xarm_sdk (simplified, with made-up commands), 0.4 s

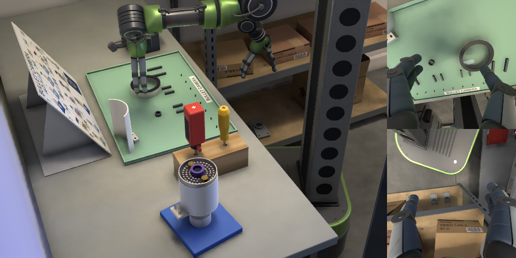R 116 -246 655, 6 15 -99, 91 40 12, 126, tips 0 -75 146, 12 74 147, -12 74 147. L 517 241 969, -1 1 -100, 6 -100 -1, 112, tips 0 65 146, 12 -64 146, -12 -64 146. Base. Camera 298 1639 1902, 4 -77 -63, -100 -1 -4
right.set_servo_cartesian([115.6, -245.9, 655.4, 173.3, -6.7, 114.6])
right.set_gripper_position(850)
right.move_thumb(0.0, -74.9, 145.6)
right.move_index(11.5, 73.7, 146.7)
right.move_middle(-11.5, 73.7, 146.7)
left.set_servo_cartesian([517.4, 240.9, 968.9, -179.3, 0.4, 3.2])
left.set_gripper_position(753)
left.move_thumb(0.0, 65.2, 145.5)
left.move_index(11.5, -63.5, 146.4)
left.move_middle(-11.5, -63.8, 146.3)
base.move(0.0, 0.0, 0.0)

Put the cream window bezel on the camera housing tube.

right.set_servo_cartesian([115.7, -246.0, 655.3, 173.3, -6.7, 114.7])
right.move_index(11.5, 73.6, 146.8)
right.move_middle(-11.5, 73.6, 146.8)
left.set_servo_cartesian([520.0, 168.8, 922.9, -179.3, 0.0, -5.2])
left.move_thumb(0.0, 64.4, 145.6)
left.move_index(11.5, -63.9, 146.4)
left.move_middle(-11.5, -64.1, 146.2)
base.move(0.1, 0.1, 0.0)
